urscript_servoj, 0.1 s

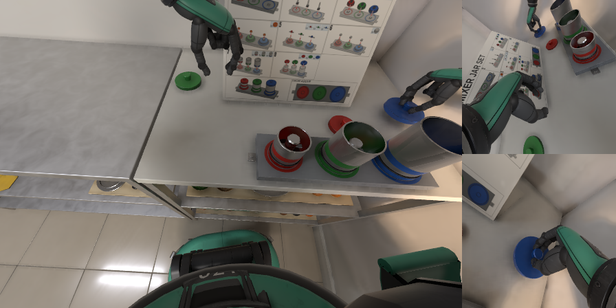R joints 90 107 -79 97 95 -50 -2, 453 -592 51, 1 1 -100, 99 -14 1, 17, tips 15 30 124, 24 62 125, 5 61 125, -9 40 61, -21 39 56. L joints 110 30 -81 91 110 -65 -27, 524 -37 146, 4 -3 -100, -8 100 -4, 36, tips 15 -22 124, 23 -72 125, 6 -72 125, -10 -40 65, -22 -39 59. Torso joints 153. Base. Camera 181 -12 354, 49 -10 -87, -14 -99 3
servoj([1.5695, 1.8639, -1.3738, 1.6912, 1.6636, -0.8658, -0.0317]) # right
rq_move(210) # right
set_thumb([0.015, 0.030, 0.124]) # right
set_index([0.024, 0.062, 0.125]) # right
set_middle([0.005, 0.061, 0.125]) # right
set_ring([-0.009, 0.040, 0.061]) # right
set_little([-0.021, 0.039, 0.056]) # right
servoj([1.9134, 0.5292, -1.4165, 1.5894, 1.9160, -1.1367, -0.4630]) # left
rq_move(160) # left
set_thumb([0.015, -0.022, 0.124]) # left
set_index([0.023, -0.072, 0.125]) # left
set_middle([0.006, -0.072, 0.125]) # left
set_ring([-0.010, -0.040, 0.065]) # left
set_little([-0.022, -0.039, 0.059]) # left
set_torso([0.153])
set_base([0.000, 0.000, 0.0000])

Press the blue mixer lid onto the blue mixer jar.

servoj([1.6212, 1.9129, -1.2789, 1.7299, 1.7864, -1.0207, -0.1921]) # right
rq_move(249) # right
set_thumb([0.017, 0.049, 0.117]) # right
set_index([0.022, 0.052, 0.122]) # right
set_middle([0.005, 0.052, 0.121]) # right
set_ring([-0.009, 0.040, 0.058]) # right
set_little([-0.021, 0.039, 0.054]) # right
servoj([1.8759, 0.5351, -1.3956, 1.4295, 1.9269, -1.1924, -0.6012]) # left
rq_move(151) # left
set_thumb([0.015, -0.020, 0.124]) # left
set_index([0.023, -0.074, 0.125]) # left
set_middle([0.006, -0.074, 0.125]) # left
set_little([-0.021, -0.038, 0.060]) # left
set_base([0.000, 0.000, 0.0002])
